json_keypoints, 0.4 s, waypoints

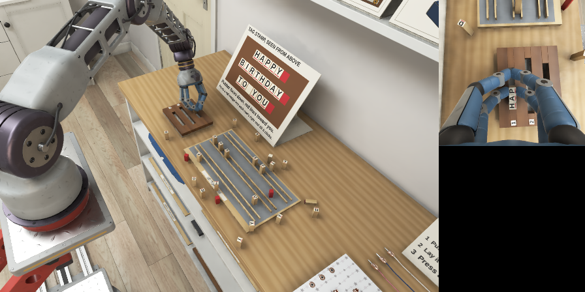R 747 317 51, -3 -45 -89, -100 2 3, 0, tips 18 -7 146, 18 4 146, -18 12 146, -18 -11 146. Base. Camera 294 -554 834, 38 59 -72, 85 -53 1
{"arm": {"points": [750.8, 371.1, 158.7, 756.8, 317.2, 51.2, 736.8, 317.6, 51.8], "thumb": [18.4, -6.8, 145.7], "index": [18.4, 3.8, 145.9], "middle": [-18.4, 12.5, 145.9], "ring": [-18.4, -11.1, 145.7]}, "base": [0.0, 0.0, 0.000]}

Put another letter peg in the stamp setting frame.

{"arm": {"points": [750.7, 371.0, 158.5, 764.8, 316.9, 50.8, 728.7, 317.7, 51.8], "thumb": [18.4, -16.1, 146.6], "index": [18.4, 16.2, 146.8], "middle": [-18.4, 16.6, 146.9], "ring": [-18.4, -17.3, 146.8]}}
